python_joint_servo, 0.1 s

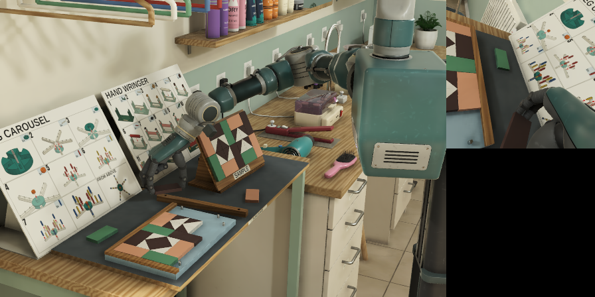R joints 68 67 -86 103 68 -39 14, 551 -237 955, 2 0 -100, 88 48 2, 68, tips 15 2 124, 24 85 126, 7 85 125, -10 43 56, -22 42 51. Torso joints 788. Base. Camera 245 1249 1609, 10 -93 -34, -99 -11 1
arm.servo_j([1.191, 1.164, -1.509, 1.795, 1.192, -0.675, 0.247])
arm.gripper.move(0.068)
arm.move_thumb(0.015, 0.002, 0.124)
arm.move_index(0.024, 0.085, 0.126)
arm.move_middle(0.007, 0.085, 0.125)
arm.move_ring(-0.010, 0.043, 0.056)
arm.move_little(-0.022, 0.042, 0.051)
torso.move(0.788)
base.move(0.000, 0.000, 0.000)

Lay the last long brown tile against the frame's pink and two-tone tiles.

arm.servo_j([1.147, 1.167, -1.485, 1.918, 0.905, -0.773, 0.657])
arm.gripper.move(0.053)
arm.move_thumb(0.015, 0.018, 0.125)
arm.move_index(0.023, 0.078, 0.125)
arm.move_middle(0.007, 0.079, 0.124)
arm.move_ring(-0.010, 0.043, 0.055)
arm.move_little(-0.021, 0.042, 0.051)
